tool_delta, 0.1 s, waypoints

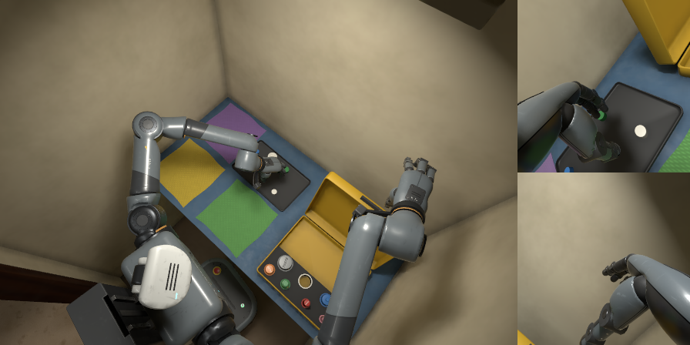R 352 695 294, 24 88 41, 46 -47 75, 96, tips 17 -13 122, 29 106 123, 6 107 125, -18 107 121. L 55 1157 522, 0 100 0, -91 0 -41, 55, tips 17 -11 124, 27 -83 125, 6 -83 125, -13 -40 67. Camera 1261, 0 91 42, 100 0 0

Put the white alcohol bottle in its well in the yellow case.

R499500501t500500500i500500500m500500500r500500500 L454480506500500490501t500500500i500500500m500500500r500500500
